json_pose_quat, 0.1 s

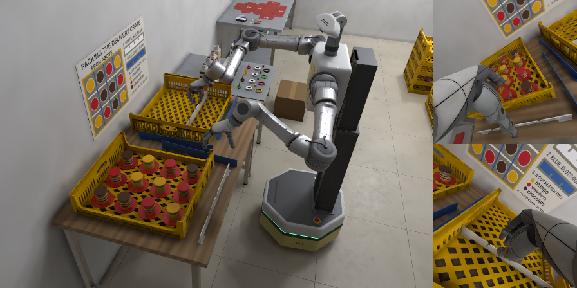R 724 78 950, 0 1 -100, 100 -3 0, 15, tips 16 35 134, 26 67 135, 6 66 135, -11 44 71. L 506 522 1030, 0 1 -100, -99 -17 0, 104, tips 9 10 133, 25 -112 135, 6 -113 135, -11 -113 131. Base. Camera 293 1734 2032, 14 -76 -63, -98 -20 2
{"right": {"position": [0.724, 0.078, 0.950], "rotation": [0.003, -0.719, -0.695, -0.001], "gripper": 0.015, "thumb": [0.016, 0.035, 0.134], "index": [0.026, 0.067, 0.135], "middle": [0.006, 0.066, 0.135], "ring": [-0.011, 0.044, 0.071]}, "left": {"position": [0.506, 0.522, 1.030], "rotation": [0.002, -0.765, 0.644, 0.002], "gripper": 0.104, "thumb": [0.009, 0.010, 0.133], "index": [0.025, -0.112, 0.135], "middle": [0.006, -0.113, 0.135], "ring": [-0.011, -0.113, 0.131]}, "base": [0.000, 0.000, 0.000]}

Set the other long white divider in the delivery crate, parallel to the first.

{"right": {"position": [0.724, 0.079, 0.950], "rotation": [0.002, -0.719, -0.695, 0.000], "thumb": [0.016, 0.034, 0.134], "middle": [0.006, 0.065, 0.135], "ring": [-0.011, 0.044, 0.070]}, "left": {"position": [0.506, 0.523, 1.030], "rotation": [0.001, -0.765, 0.644, 0.001]}, "base": [0.015, 0.018, 0.090]}
